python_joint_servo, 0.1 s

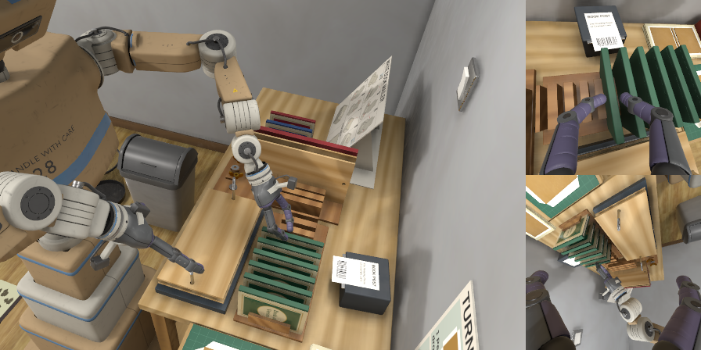R joints 110 38 -87 122 -59 3 28, 399 -77 289, 29 55 -78, -89 46 0, 126, tips 0 -97 131, 0 96 132. L joints 97 22 -109 84 -45 -17 -124, 584 137 137, 56 -22 -80, -10 -98 19, 20, tips 0 18 146, 0 -18 147. Torso joints 508. Base. Camera 680 -473 914, -19 69 -69, 94 32 6
right.servo_j([1.918, 0.671, -1.513, 2.131, -1.032, 0.056, 0.495])
right.gripper.move(0.126)
right.move_thumb(0.000, -0.097, 0.131)
right.move_index(0.000, 0.096, 0.132)
left.servo_j([1.687, 0.387, -1.901, 1.461, -0.787, -0.302, -2.156])
left.gripper.move(0.020)
left.move_thumb(0.000, 0.018, 0.146)
left.move_index(0.000, -0.018, 0.147)
torso.move(0.508)
base.move(0.000, 0.000, 0.000)

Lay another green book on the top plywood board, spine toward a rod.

right.move_thumb(0.000, -0.096, 0.130)
left.servo_j([1.653, 0.371, -1.914, 1.397, -0.736, -0.293, -2.201])
left.gripper.move(0.010)
left.move_thumb(0.000, 0.012, 0.146)
left.move_index(0.000, -0.013, 0.147)
